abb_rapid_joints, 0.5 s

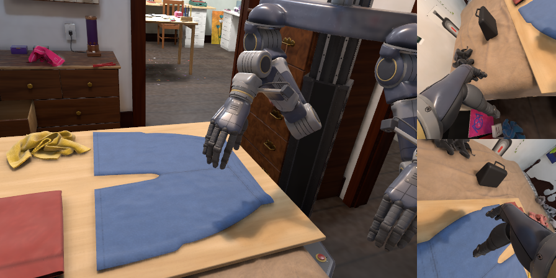R joints -64 51 58 112 -41 -93 -26, 483 -92 179, 1 -5 -100, 99 10 1, 94, tips 15 -9 124, 21 98 126, 4 103 125, -12 102 122, -28 101 104. L joints 49 38 -36 106 39 -98 -10, 493 278 158, 0 0 -100, -96 30 0, 95, tips 15 9 124, 21 -99 126, 4 -103 125, -12 -103 122, -27 -101 104. Torso joints 534. Base. Camera 1112 189 568, -78 -43 -46, -52 85 9
T_ROB_R: MoveAbsJ [-64.0,50.8,58.3,111.7,-40.7,-93.0,-25.6], vmax, fine, tool0;
T_ROB_R: g_MoveTo 94.3;
T_ROB_R: Set_thumb [15.0,-8.8,124.1];
T_ROB_R: Set_index [20.8,98.3,126.5];
T_ROB_R: Set_middle [4.0,102.8,125.2];
T_ROB_R: Set_ring [-12.4,102.4,121.7];
T_ROB_R: Set_little [-27.9,101.0,104.1];
T_ROB_L: MoveAbsJ [48.8,37.9,-36.3,106.2,38.7,-97.7,-9.9], vmax, fine, tool0;
T_ROB_L: g_MoveTo 94.5;
T_ROB_L: Set_thumb [15.2,8.8,124.1];
T_ROB_L: Set_index [20.8,-98.7,126.3];
T_ROB_L: Set_middle [4.0,-102.8,125.2];
T_ROB_L: Set_ring [-12.4,-102.8,121.6];
T_ROB_L: Set_little [-27.4,-100.5,104.3];
Set_torso [534.3];
Set_base [0.0,0.0,0.0];

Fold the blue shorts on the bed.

T_ROB_R: MoveAbsJ [-55.2,53.7,57.6,101.9,-36.4,-87.8,-33.5], vmax, fine, tool0;
T_ROB_R: g_MoveTo 86.1;
T_ROB_R: Set_thumb [15.2,-3.5,124.0];
T_ROB_R: Set_index [20.7,99.7,125.9];
T_ROB_R: Set_middle [4.0,98.6,125.2];
T_ROB_R: Set_ring [-12.4,97.7,121.6];
T_ROB_R: Set_little [-27.5,98.3,106.0];
T_ROB_L: MoveAbsJ [45.0,39.8,-37.5,103.2,46.7,-97.5,-18.6], vmax, fine, tool0;
T_ROB_L: g_MoveTo 78.5;
T_ROB_L: Set_thumb [15.2,-7.5,127.6];
T_ROB_L: Set_index [20.7,-95.2,127.5];
T_ROB_L: Set_middle [4.1,-97.1,126.2];
T_ROB_L: Set_ring [-12.4,-98.3,121.6];
T_ROB_L: Set_little [-28.1,-98.4,105.3];
Set_base [-0.3,-0.1,0.0];
